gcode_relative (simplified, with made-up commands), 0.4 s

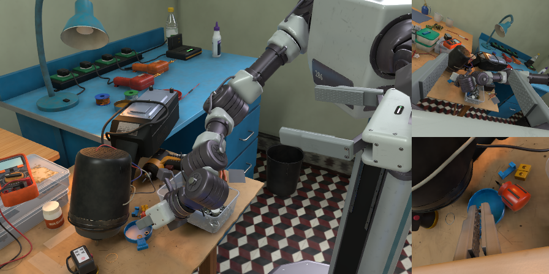R 615 48 31, 66 -38 -65, -67 -70 -27, 6. L 362 314 426, 62 -77 -13, -75 -63 20, 104. Camera 601 714 639, -20 -85 -49, -97 23 -1

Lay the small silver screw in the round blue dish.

T1 G91 G1 X6.4 Y-4.6 Z-12.7 A0.6 B0.4 C-1.1 S3.7
